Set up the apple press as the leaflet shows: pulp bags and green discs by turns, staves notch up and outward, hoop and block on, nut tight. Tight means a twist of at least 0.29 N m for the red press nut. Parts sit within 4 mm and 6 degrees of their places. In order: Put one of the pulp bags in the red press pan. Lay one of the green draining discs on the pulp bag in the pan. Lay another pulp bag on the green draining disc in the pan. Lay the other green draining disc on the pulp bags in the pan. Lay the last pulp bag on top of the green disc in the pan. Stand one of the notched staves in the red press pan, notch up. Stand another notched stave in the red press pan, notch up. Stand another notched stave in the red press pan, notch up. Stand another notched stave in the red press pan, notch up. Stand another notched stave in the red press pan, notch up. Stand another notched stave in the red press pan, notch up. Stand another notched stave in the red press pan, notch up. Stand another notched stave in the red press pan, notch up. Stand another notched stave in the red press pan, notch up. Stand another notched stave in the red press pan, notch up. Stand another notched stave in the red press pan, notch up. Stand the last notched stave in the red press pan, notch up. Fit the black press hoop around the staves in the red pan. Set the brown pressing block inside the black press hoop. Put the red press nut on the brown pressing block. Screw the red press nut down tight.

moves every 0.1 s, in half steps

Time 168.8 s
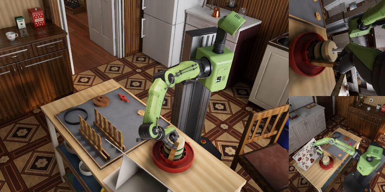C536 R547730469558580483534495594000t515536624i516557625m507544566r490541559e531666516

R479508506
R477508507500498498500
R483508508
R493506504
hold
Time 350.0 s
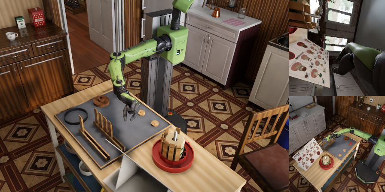C536 R491701484483532407589464471008t516530624i515563626m507544574r490540566e467690607

R533506520503470524500
R533508522505470523500
R534510524504470522500
R532512526504468522500
R532514528506468521500
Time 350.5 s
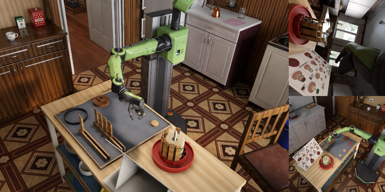C536 R500704490502533406599485497008t516530624i515563626m507544574r490540566e467682607

R533514530506468521500
R531514532508468521500
R530514535508468519500
R530516537508468519500
R531518539510468518500
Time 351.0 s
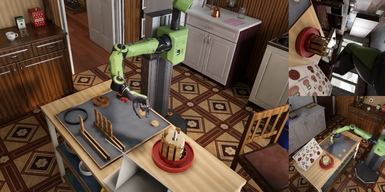C536 R509709499522541412597502525008t516530624i515563626m507544574r490540566e470675605

R529518541510468518500
R527518543512466516500
R525516544512466516500
R523516544513468516500
R522516547513468516500
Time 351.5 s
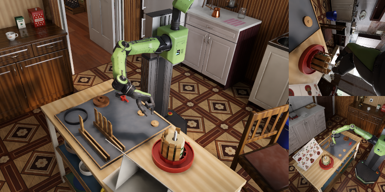C536 R516714511540554426584511553008t516530624i515563626m507544574r490540566e475668602

R520516549513466514500
R518514549515466513500
R517514552517466513500
R517510552517468513500
R515508550517468511500
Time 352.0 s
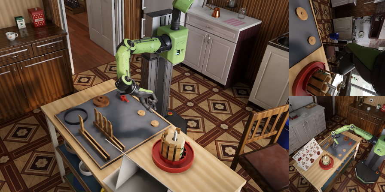C536 R521718524552568448563510577008t516530624i515563626m507544574r490540566e481664598

R513508550519468510500
R511508553520468510500
R509504551520468510500
R508502549520470508500
R507500542518474507500
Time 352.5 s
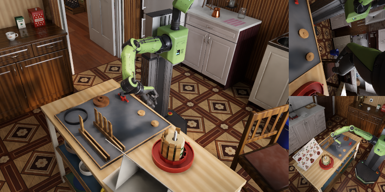C536 R524720538557579477538500592008t516530624i515563626m507544574r490540566e488661594

R505500532513480505500
R502500518
R501500506502496502500e504498499
hold
R500500502
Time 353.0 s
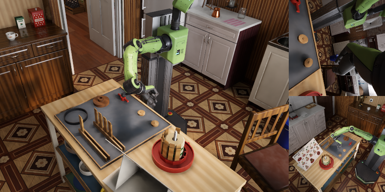C536 R524720542557581484532496595008t516530624i515563626m507544574r490540566e491661592

B501500500
B507500500
B520500500
B535500499
B548500499
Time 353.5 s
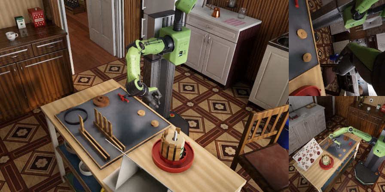C536 R528719536557581484532496595008t516530624i515563626m507544574r490540566e496660586

B556500499
R502502500500500500500 B561500500
R500500500 B563500500
R500500500 B559500500
B553500499
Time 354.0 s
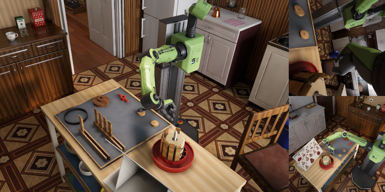C536 R549720508557581485532496595008t516530624i515563626m507544574r490540566e514660561

B542500500
B529500500
B514500500
hold
hold
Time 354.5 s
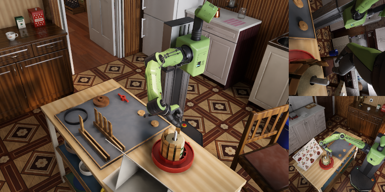C536 R554720500557581485532496595008t516530624i515563626m507544574r490540566e521660550

hold
hold
B500500500
hold
hold
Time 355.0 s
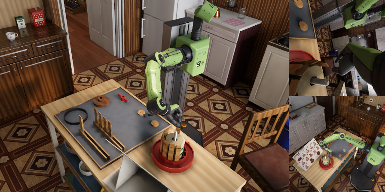C536 R554720500557581484532496595008t516530624i515563626m507544574r490540566e521660551

hold
hold
R501518504502500500500
R502534510
R502538508
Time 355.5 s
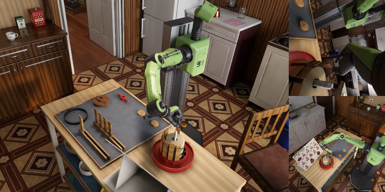C536 R554724501557581485532495595008t516530624i515563626m507544574r490540566e521662550

R501530504
R500526500498502500500
R500522500498504500500
R500522500
R500520500498502500500
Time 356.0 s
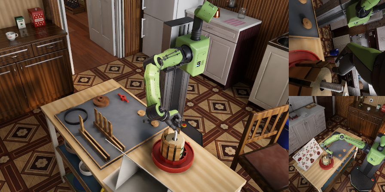C536 R554731501557581483534496594008t516530624i515563626m507544574r490540566e520664550

R502512498
hold
R500500500
R500500500t499503500i500495500
Rt499504500i500494500
Rt500504500i501494500
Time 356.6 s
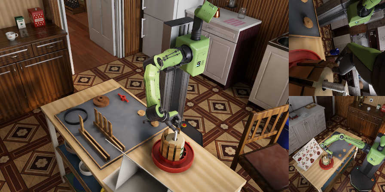C536 R554732501556581482534497594004t515533624i516560626m507544574r490540566e520664550

Rt500504500i501494500
Rt500504500i501494500
Rt500504500i501494499
Rt500501500i500497499
Rt501505498i501494497r500500499
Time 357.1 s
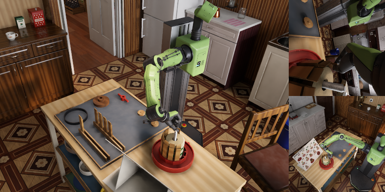C536 R554732501556581482534497594000t515536625i516554626m507544574r490540566e520664550

Rt501510496i501490496m500500497r500500497
Rt501512496i502488496
Rm500500497r500500497
R500498500m500500497r500500497
R500486500m500500497
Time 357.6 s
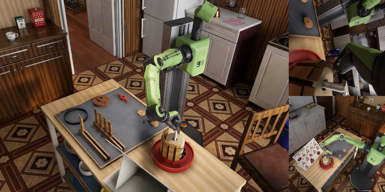C536 R554732501556581483534497594000t515537624i516553626m507544570r490540562e520664550

R500474500502498500500m500500497r500500497
R500462500502496500500
R500458502502496500500m500500497r500501497
R500464502
R500476502
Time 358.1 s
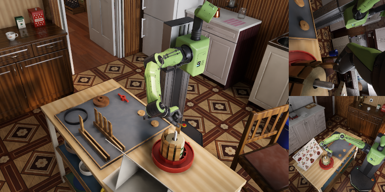C536 R554723501557581485532495595000t515537624i516553626m507544566r490541558e521662551

R500490502500500500500m500500497r500501498e500496502
R500498502e500506502
Re500516502
Rm500501499r500502499e500514502
Re500512502
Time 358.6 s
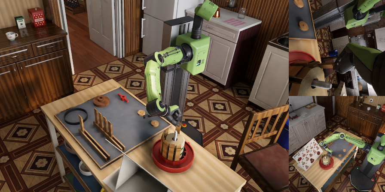C536 R554722501557581485532495595000t515537624i516553626m507545562r490543555e520660550

Re500512502
hold
hold
R510510518507502492500
R521520534511508485500
R535524531509518484500
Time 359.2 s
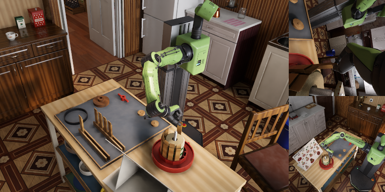C536 R557724506562578486535488593000t515537624i516553626m507545562r490544555e517661552

R548522513503528485500
R551514491498534488500
R548506474492536491500
R539500463490536492500
R534498458488536492500
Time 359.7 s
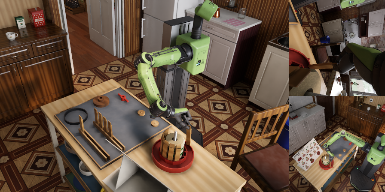C536 R569727500561571464560488579000t515537624i516553626m507545562r490544555e507665558

R527496455488536492500
R523494452488538492500
R519492453488538490500
R515492454488536490500
R511490455488536490500
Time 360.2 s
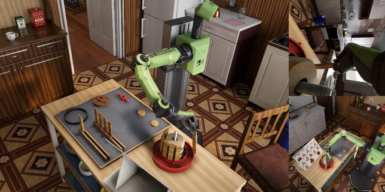C536 R573725489551563442580490559000t515537624i516553626m507545562r490544555e503669561

R509490455488536490500t503511496
R506492458489536488500
R502492461489536488500
R499494464489536486500
R497494468489534486500
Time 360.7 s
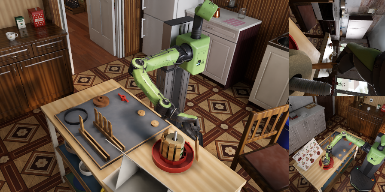C536 R574722476533551421594484529000t515537624i516553626m507545562r490544555e499677564

R496496470491534486500
R494498473491534488500
R493502477491536486500
R492506481491534486500
R493508487493534485500
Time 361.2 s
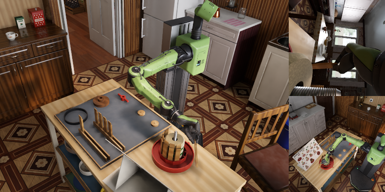C536 R571722470515543411597474503000t515537624i516553626m507545562r490544555e496691566

R494512491493536485500
R496514493495536487500
R501518496497536486500
R507522496499536486500
R515520495500536488500
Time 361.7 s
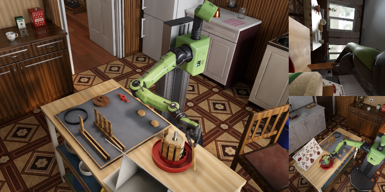C536 R570727468488540409587461471000t515537624i516553626m507545562r490544555e500716569

R529520490504536491500
R545516482511536494500e631622489
R563506470518532496500
R573494458524526499500
R578480453531520502500
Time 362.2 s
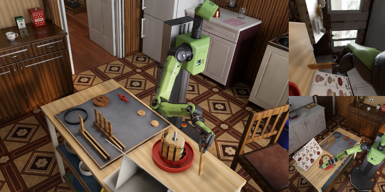C536 R583730462466553423574464443000t515537624i516553626m507545562r490544555e535743565

R576464452534512505500
R569450457536506507500
R556442464536502507500
R542444475530500506500
R528454486521498504500
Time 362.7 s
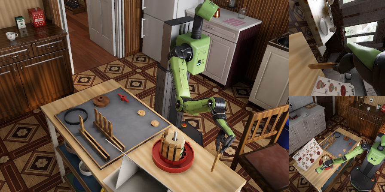C536 R598718453459571443573488433000t515537624i516553626m507545562r490544555e569728548

R515474493513498501500
hold
R500500500
hold
B499500499
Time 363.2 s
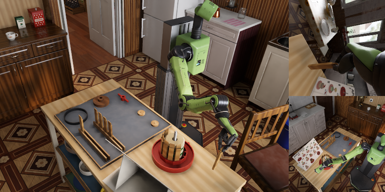C536 R599716452459573445573491432000t515537624i516553626m507545562r490544555e573723546

B490500494
B475500485
B461501476
R492492510 B454501472
R495494505 B458501475
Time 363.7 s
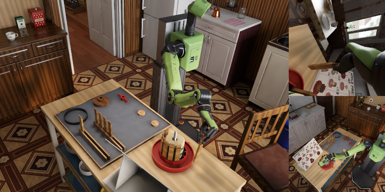C536 R575715466455573448568490428000t515537624i516553626m507545562r490544555e558723558

R504500499500500500500 B471500483
R509504494
hold
hold
hold
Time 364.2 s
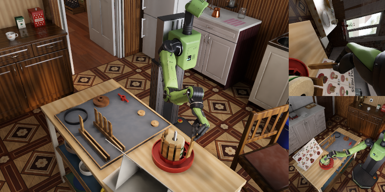C536 R569716469454573449567491426000t515537624i516553626m507545562r490544555e551723565

hold
R498498502
hold
hold
hold
